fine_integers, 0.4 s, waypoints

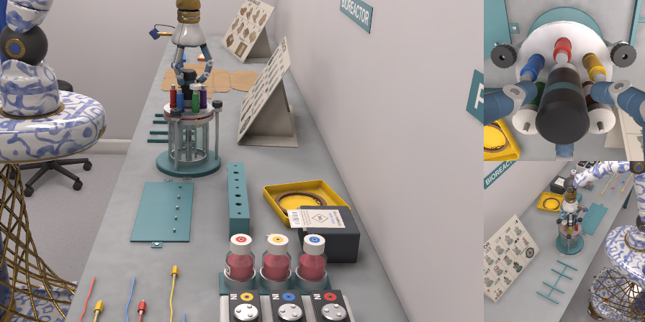R 443 141 258, -1 -1 -100, 39 92 -1, 54, tips 0 -36 146, 29 18 146, -30 17 147. Base. Camera 705 -1297 668, -7 91 -41, 100 9 3
44282,14080,25755,-6265,-30744,226,5355,0,-3570,14631,2934,1790,14635,-2955,1733,14652,0,0,0

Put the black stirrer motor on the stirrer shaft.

44290,14090,28332,-6265,-30743,226,5461,0,-3603,14640,3026,1745,14648,-3059,1788,14648,-7,-3,1
